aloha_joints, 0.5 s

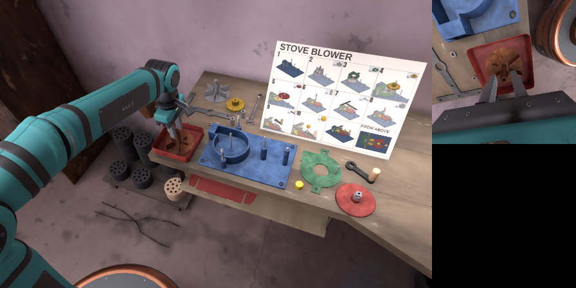R joints -17 0 109 0 71 -89, 620 168 873, 0 0 -100, -96 -27 0, 30. Camera 235 -382 1583, 45 44 -77, 63 -78 -7
[-0.293, 0.006, 1.896, -0.003, 1.239, -1.552, 0.28]

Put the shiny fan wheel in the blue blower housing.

[-0.282, 0.103, 1.710, -0.003, 1.327, -1.544, 0.28]
